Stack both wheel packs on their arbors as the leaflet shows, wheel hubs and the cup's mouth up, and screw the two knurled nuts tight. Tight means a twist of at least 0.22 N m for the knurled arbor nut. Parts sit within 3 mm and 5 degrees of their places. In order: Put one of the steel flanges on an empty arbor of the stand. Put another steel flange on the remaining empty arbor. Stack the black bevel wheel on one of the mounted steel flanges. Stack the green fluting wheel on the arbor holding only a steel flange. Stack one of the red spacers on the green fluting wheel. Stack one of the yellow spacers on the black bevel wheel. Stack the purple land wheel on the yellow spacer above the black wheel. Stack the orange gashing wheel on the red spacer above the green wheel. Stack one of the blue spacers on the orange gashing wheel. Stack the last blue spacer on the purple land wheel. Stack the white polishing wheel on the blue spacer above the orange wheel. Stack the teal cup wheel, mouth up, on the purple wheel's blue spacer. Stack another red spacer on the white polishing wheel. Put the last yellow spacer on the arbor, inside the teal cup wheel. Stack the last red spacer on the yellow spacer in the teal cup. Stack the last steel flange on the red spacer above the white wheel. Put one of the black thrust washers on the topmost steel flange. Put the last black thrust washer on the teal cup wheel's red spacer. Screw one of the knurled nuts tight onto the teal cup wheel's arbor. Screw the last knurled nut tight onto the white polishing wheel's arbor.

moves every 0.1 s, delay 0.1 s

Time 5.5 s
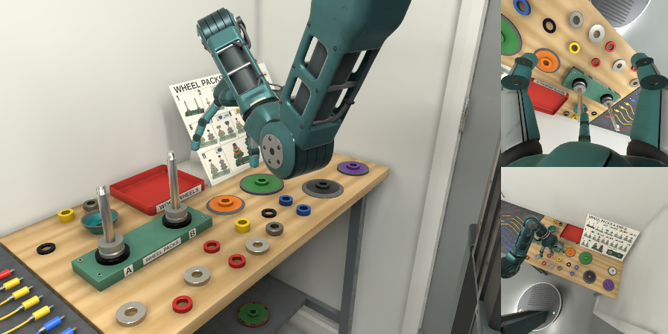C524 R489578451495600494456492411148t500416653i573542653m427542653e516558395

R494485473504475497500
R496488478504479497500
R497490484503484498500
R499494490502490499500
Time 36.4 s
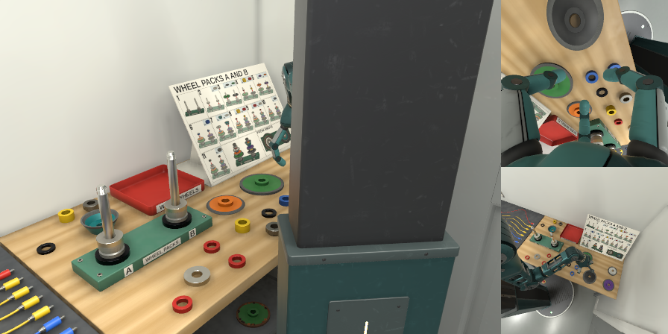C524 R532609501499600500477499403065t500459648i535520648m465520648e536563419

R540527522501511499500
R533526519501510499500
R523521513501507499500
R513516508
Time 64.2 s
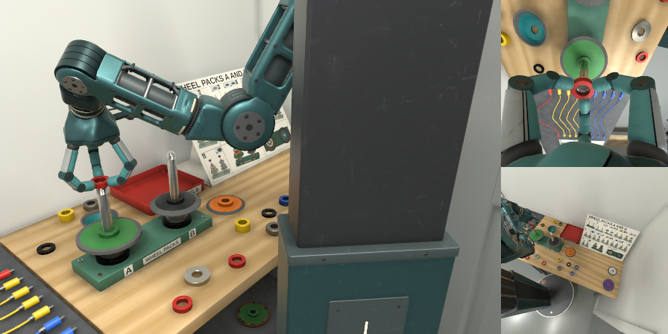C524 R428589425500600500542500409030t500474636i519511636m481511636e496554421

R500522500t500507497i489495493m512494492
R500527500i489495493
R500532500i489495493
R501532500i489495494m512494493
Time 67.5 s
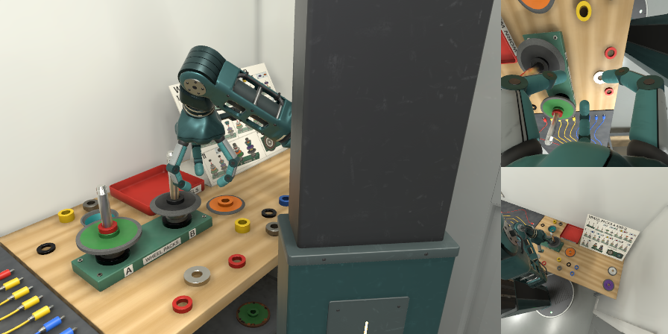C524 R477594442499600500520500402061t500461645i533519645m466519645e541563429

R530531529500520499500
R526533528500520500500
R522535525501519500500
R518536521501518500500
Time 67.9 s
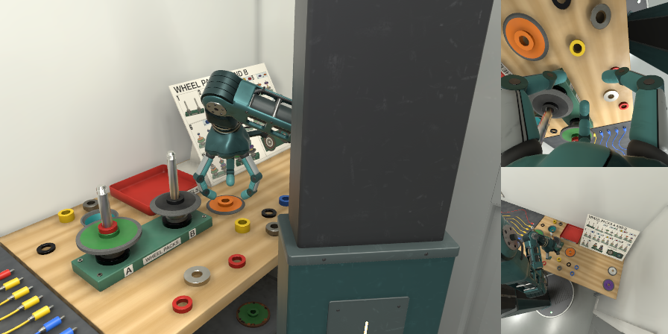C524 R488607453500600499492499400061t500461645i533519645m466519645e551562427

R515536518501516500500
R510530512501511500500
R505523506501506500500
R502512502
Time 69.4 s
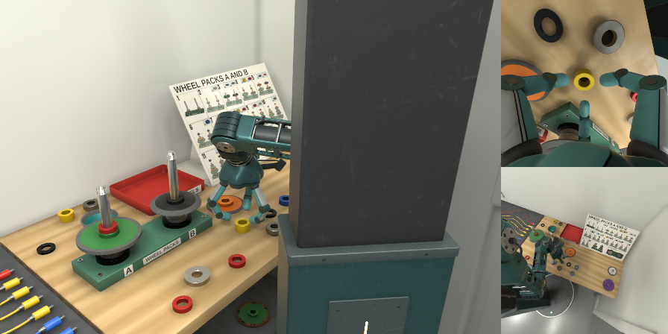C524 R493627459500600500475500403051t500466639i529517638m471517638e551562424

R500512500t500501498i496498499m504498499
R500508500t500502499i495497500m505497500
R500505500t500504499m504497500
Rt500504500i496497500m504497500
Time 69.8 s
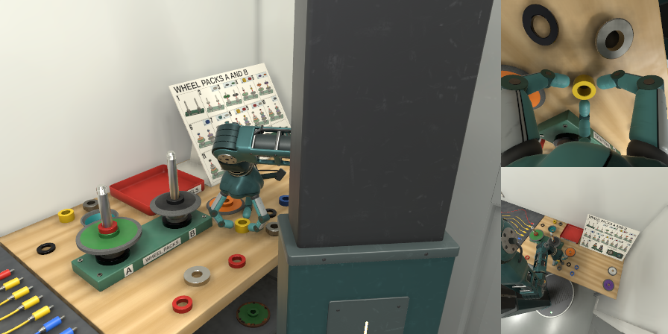C524 R493631459500600500475500403042t500468637i524514637m476514637e551562425

Rt500504500i495497500m505497500
Rt500504500
Rt500505500i495497500m505497500
Rt500502499i498499498m502499498
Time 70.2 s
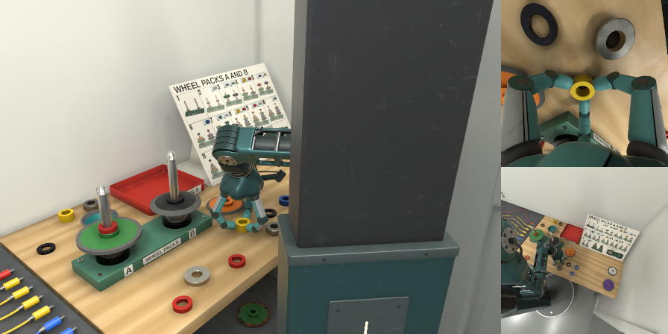C524 R493631459500600500475500403032t500472637i520511637m480511637e551562425

Rt500504497i493496495m507496495
Rt500507495i489494492m511494492
Rt500508495i489493492m512493492
Ri489494493
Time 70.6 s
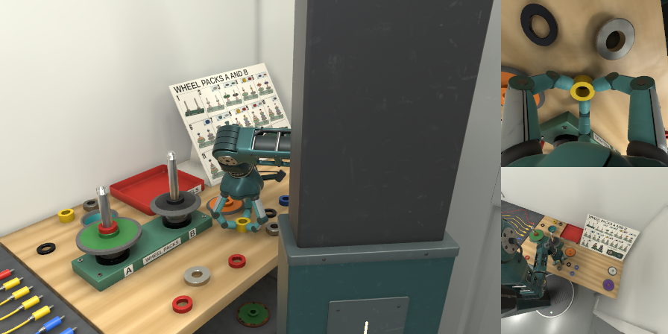C524 R493632459500600500475500403030t500473636i519511636m481511636e551562424

hold
hold
R500492500
R499482500500498500500
R499469499500494500500
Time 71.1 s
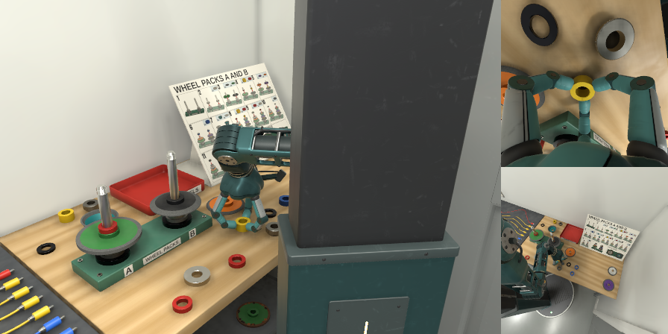C524 R493629459500600500475500403030t500473636i519511636m481511636e552562424

R498460497500489500500
R498453496500485500500
R496450495500482499500
R494449495500482499500
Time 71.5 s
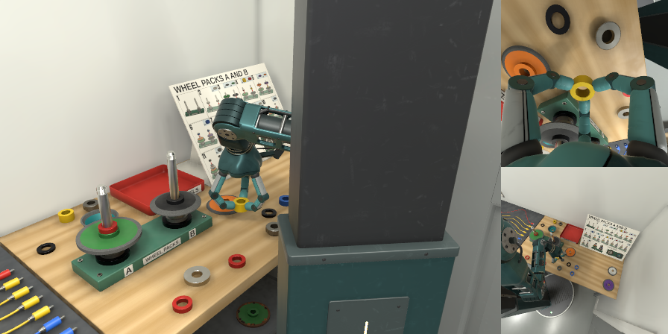C524 R492613458500600500491500400030t500474636i519511636m481511636e554561424

R491449496500482500500
R487449497500485500500
R482451498500488500500
R475458499500489500500
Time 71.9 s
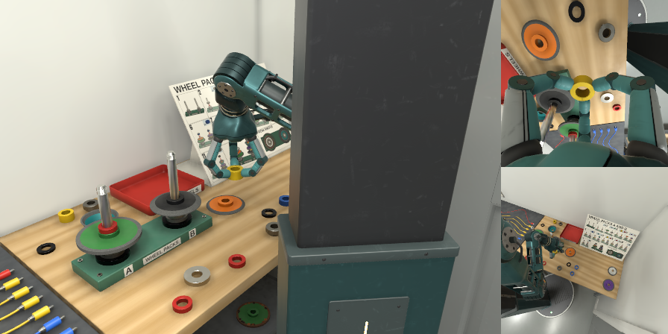C524 R488592456500600501515501401030t500474636i519511636m481511636e547563427

R467466501499488499500
R458476503499487499500
R452484505500487500500
R452492506500488500500
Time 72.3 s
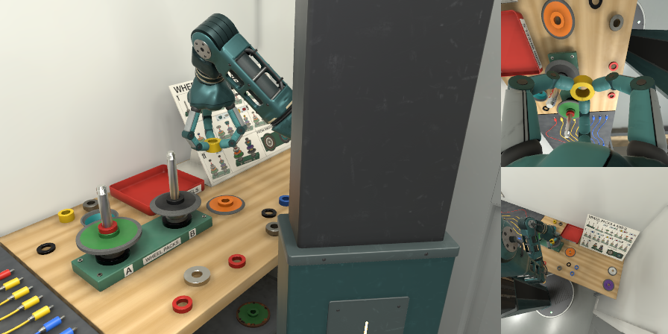C524 R474579456500600500531500405030t500474636i519511636m481511636e526563431

R455497506500490500500
R465501505500492501500
R477503503500495501500
R489503502500497501500i490495494
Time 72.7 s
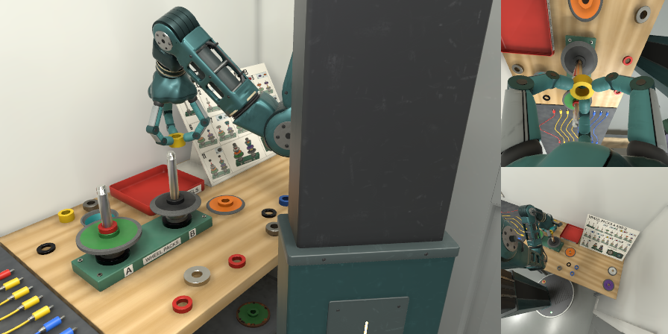C524 R457578458501600500544500410030t500473636i518510635m481511636e515561433

R497501500500499501500
hold
R501500500
R500501500
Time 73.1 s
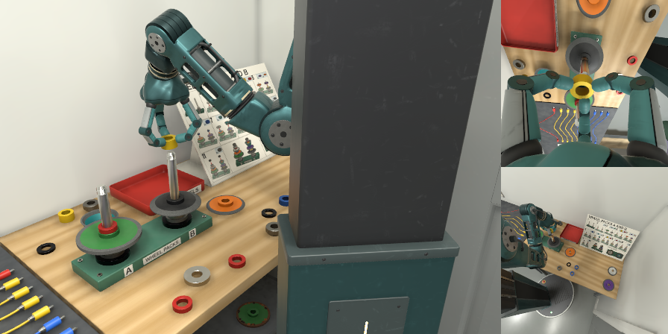C524 R455579458500600500545500411030t500473636i518510635m481511636e515561433

R501506499
R503510498
R503514499
R502516500
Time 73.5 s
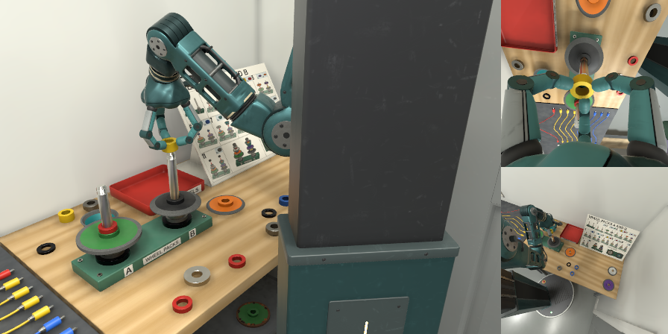C524 R456581458500600500545500411030t500473636i518510635m481511636e517562432

R501520500
R501526501
R501532501
R501535501
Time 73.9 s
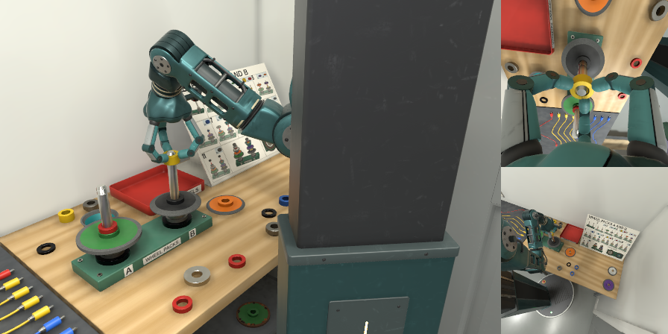C524 R456591458500600500545500411030t500473636i518510635m481511636e523563431

R501534501
R501530501
R501523501
R501515501
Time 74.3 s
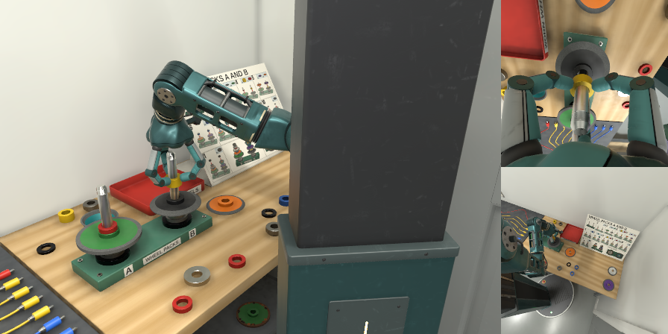C524 R456604458500600500545500411030t500473636i518510635m481511636e527563430

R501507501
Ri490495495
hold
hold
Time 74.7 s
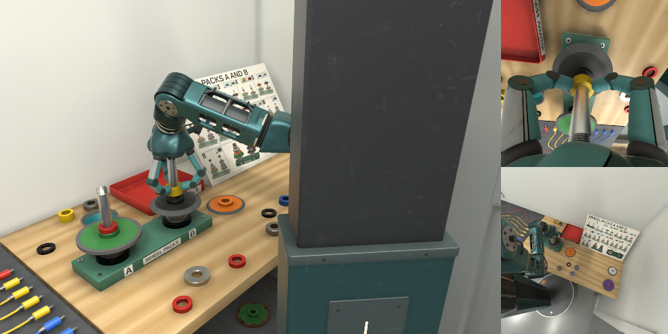C524 R456606458500600500545500411030t500473636i518510636m481511636e527563430

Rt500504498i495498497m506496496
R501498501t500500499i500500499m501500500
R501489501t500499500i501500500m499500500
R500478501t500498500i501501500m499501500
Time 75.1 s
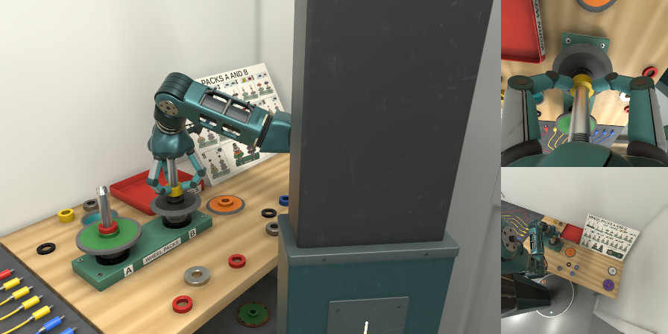C524 R456606458500600500545500411032t500472636i518511636m480512636e527563430

R500463501t500498500i503502500m498501500
R500453500t500494502i509505501m492505501
R500449500t500491508i514508509m487507508
R503452502t500489513i514508512m488507511
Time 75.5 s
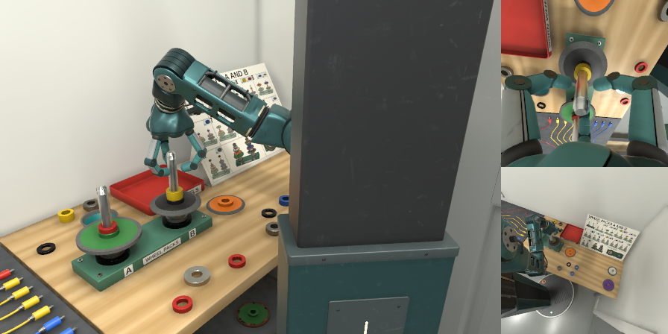C524 R456590458499600500545501411041t500468637i523514636m476514637e521562432

R511460509500502499500t500493509m491505510
R520468516500504499500
R531478525500507500500t500497502m499501501
R540486532499509500500t500499500
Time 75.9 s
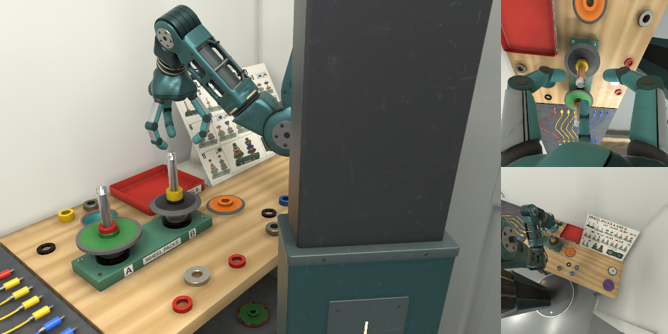C524 R461574462500600501542501409065t500459648i535520648m464521648e517562434

R546495536500510499500t500501499
R547501536500511499500t500501499
R547509535500512499500
R546514535501513499500
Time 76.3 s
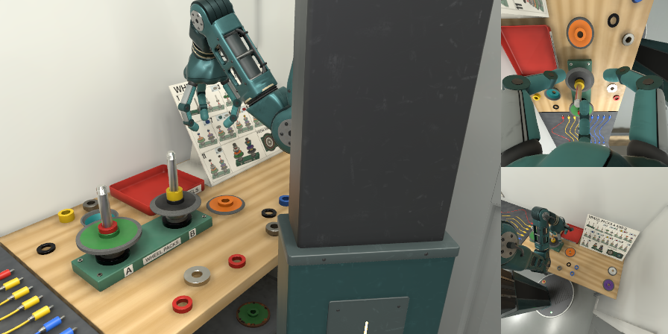C524 R480573477499600499528500404065t500459648i535520648m465520648e525563436

R545518534501514499500
R545521533501514499500
R545523532501513500500
R546524532501513500500
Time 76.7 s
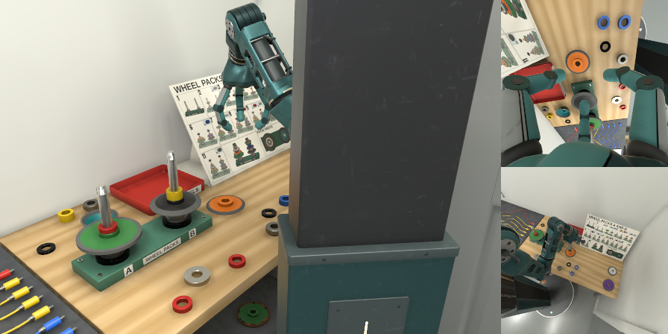C524 R498580491500600499509499400065t500459648i535520648m465520648e532563433

R546523532501513499500
R545522532501512499500
R545522532501513499500
R546523532501514500500
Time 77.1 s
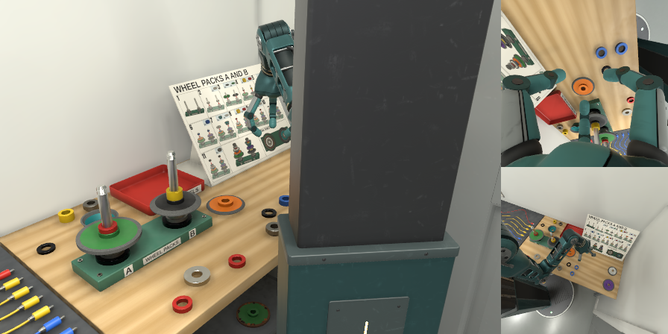C524 R516589505500600499492499400065t500459648i535520648m465520648e534564433

R546523531501513499500
R547523530501513499500
R548523529501512499500
R548522528501511499500
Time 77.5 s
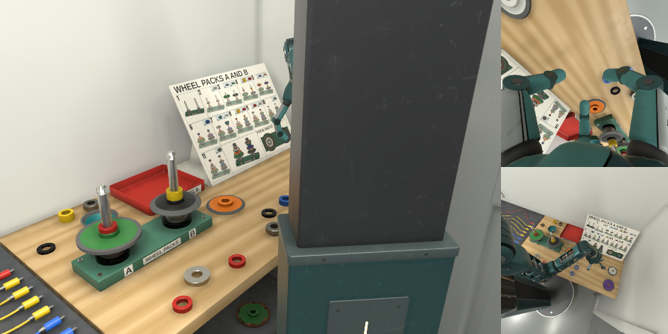C524 R535598517500600499473499404065t500459648i535520648m465520648e535563440

R548522528501510499500
R548523528501510499500
R548524528501510499500
R547525527501510499500
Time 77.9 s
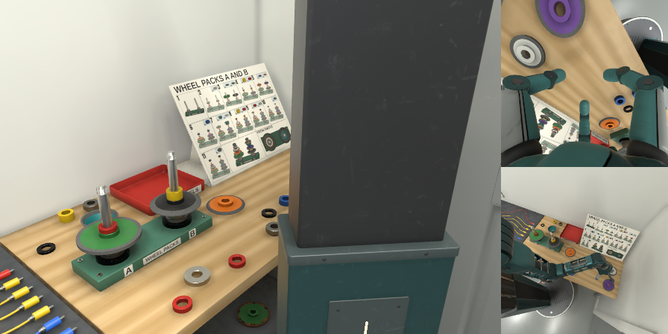C524 R555607529500600500459500409065t500459648i535520648m465520648e539561450

R544525525501510500500
R539525522501508500500
R528522516500506499500
R516518510
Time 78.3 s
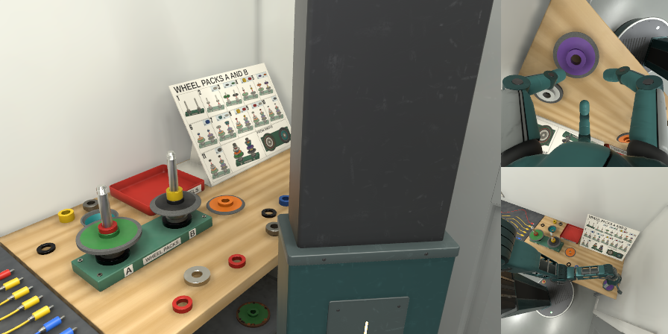C524 R572618539499600500448499415065t500459648i535520648m465520648e545557461

R506510505501501499500
R501504502
hold
hold
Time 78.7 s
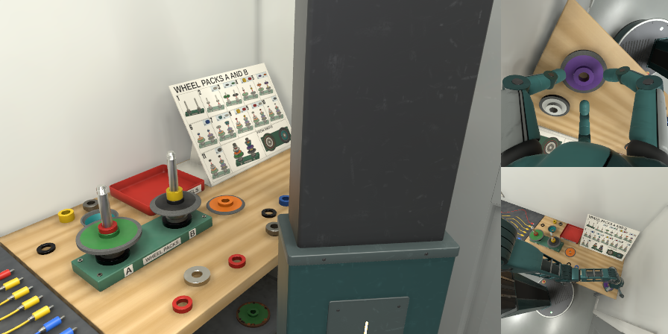C524 R575621540500600500446500416065t500459648i535520648m465520648e546556463

hold
hold
hold
R500507500t500504494i495497493m504497493
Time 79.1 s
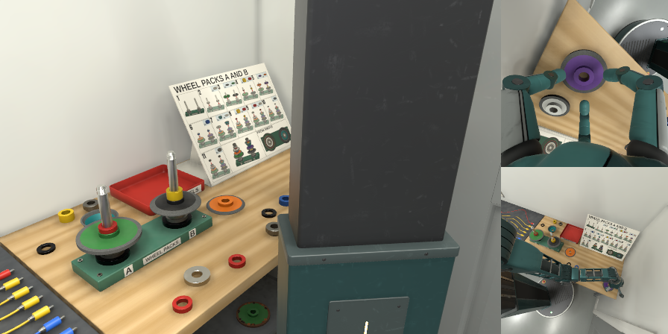C524 R575621541500600500446500416065t500459648i535520648m465520648e545556463

R500514501
R500519501t500505493i496498493m504498493
R500518501t500503496i497498494m504498494
R500516500i496498496m504498496
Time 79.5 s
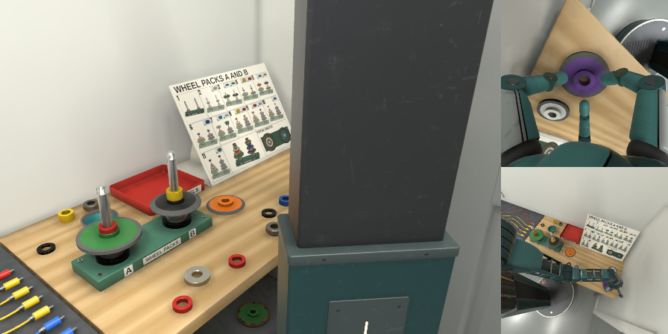C524 R575627541500600500446500416054t500464641i530517640m470518640e546555465

R500512500t500501498i496498497m504498497
R500508500t500502497i496498499m504498499
R500505500t500503497i496498499m504498499
Rt500504498i495497500m504497500
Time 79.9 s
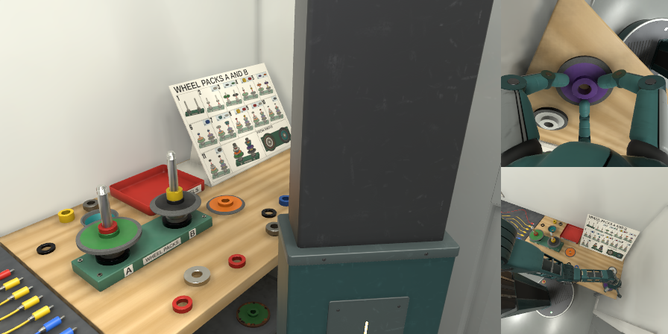C524 R575631541500600500446500416045t500467638i526515637m474515637e546555466

Rt500504499m504498500
Rt500503500i499500500m504498500
Rt500502500m499500500
Rt500505500i501500499
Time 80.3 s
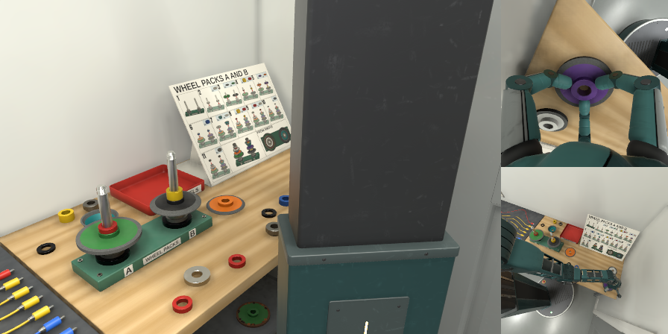C524 R575632541500600500446500416038t500471636i524514637m477513637e546555466

Rt500505500
Rt500502500
Rt500503498i492496496m508496496
Rt500507495i486492492m515492491
R500500500t500511493i482490489m519490488
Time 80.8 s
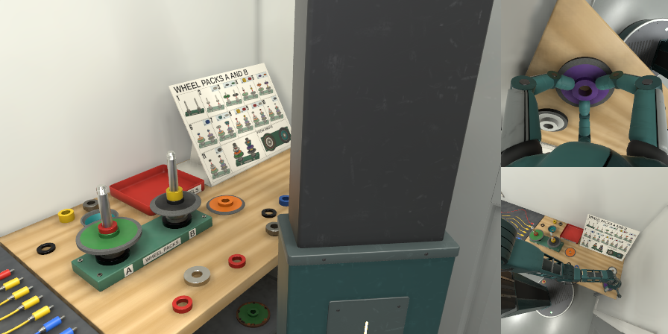C524 R575632541500600500446500416034t500475636i522513636m478513636e546555466

hold
Rm517491489
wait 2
R499492500
R497484498
R487479493500498500500
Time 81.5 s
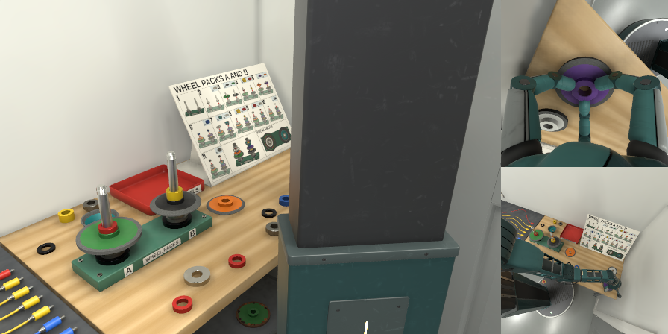C524 R575630541500600500446500416034t500475635i522513636m478513636e546555464

R476478487500495500500
R464477481500493500500
R456475477500492500500
R452475475499491500500
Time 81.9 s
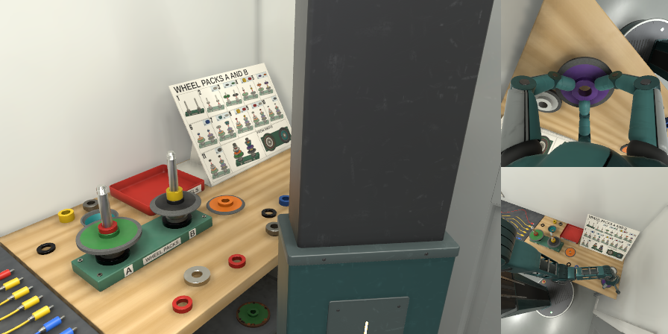C524 R564621535500600501453501412034t500475635i522513636m478513636e540560453

R451476475499490501500
R451477474499490501500
R452477474499490501500
R452476474499489501500
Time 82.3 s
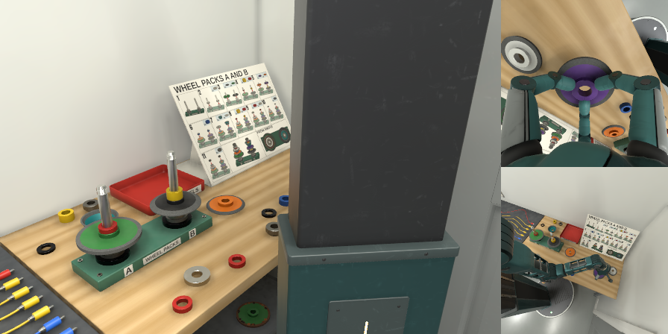C524 R544611524501600501465501406034t500476635i522513636m478513636e535563440

R452476474500489501500
R453475472500488500500
R454475471499487500500i483491490m517491489
R454475470499487501500i483491490m517491489
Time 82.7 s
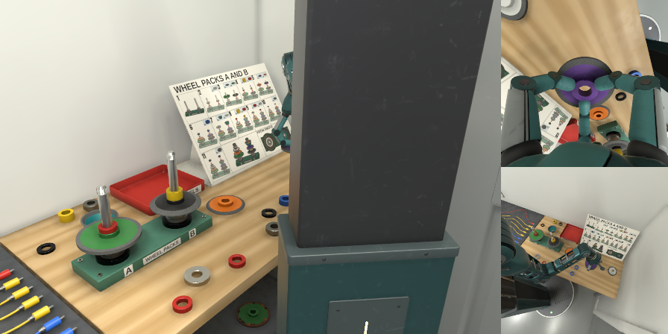C524 R525601512501600501481501402034t500476635i522513636m478513636e534564432

R454475470499488501500i483491490m518492489
R455474470499488501500i483491490m518492489
R456473471499488500500i483491489m518492489
R456472470499487501500i483491489m518492489
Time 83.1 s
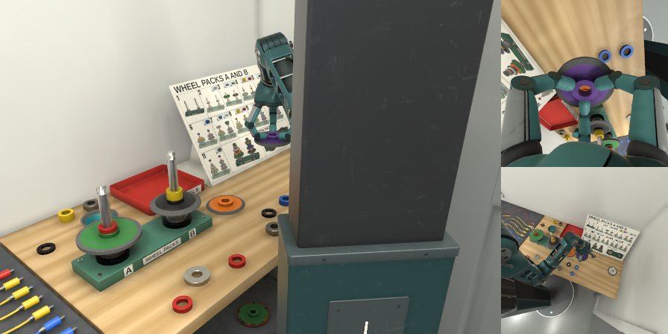C524 R507590500500600501498501400034t500476635i522513636m478513636e534564430

R456471471499488501500i483491489m518492489
R456473470499488501500i483491489m518492489
R455476468499487500500i483491489m518492489
R454482466499487500500i483491489m518492489
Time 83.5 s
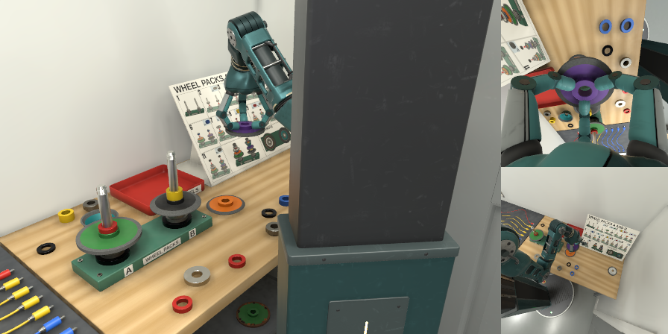C524 R490579487500600501515501401034t500476635i522513636m478513636e529563434

R453488465499488500500i483491489m518492489
R452495464499488501500i483491489m518492489
R452500464499489501500i483491489m518492489
R454504465499489500500i483492489m518492489
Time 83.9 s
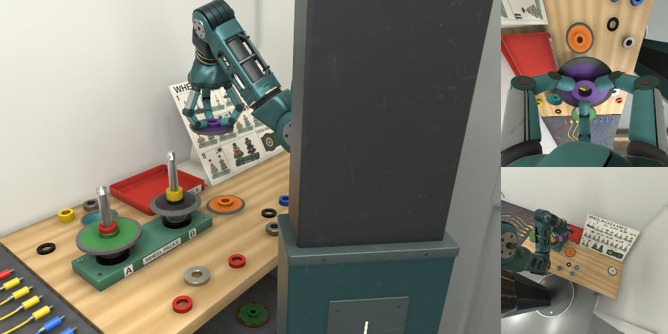C524 R472575472500600501533501405034t500476635i522513636m478513636e521562435

R458507468499490500500i483492489m518492489
R467508475500492501500i483492489m518492489
R477508483500495501500i483492489m518492489
R488505492i483492489m518492489
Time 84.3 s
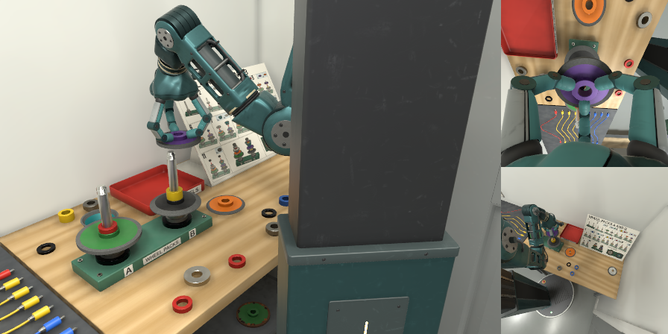C524 R457578460500600501544501410034t500476635i522513636m478513636e515561433

Ri483492489m518492489
Ri483492489m518492489
R500499500i483492489m518492489
R500500500i483492489m518493489
